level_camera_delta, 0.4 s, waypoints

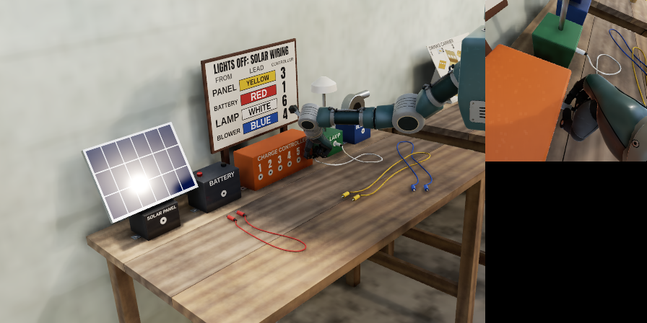R 193 735 1799, -33 93 15, 78 18 60, 0, tips 14 36 106, 19 56 108, 6 45 63, -10 43 56, -22 42 51. Base. Camera 770, -3 37 93, 100 8 0

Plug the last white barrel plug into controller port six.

R502499498500500500500t507519489i505481487m500499501r500500500l500500500 B500500500
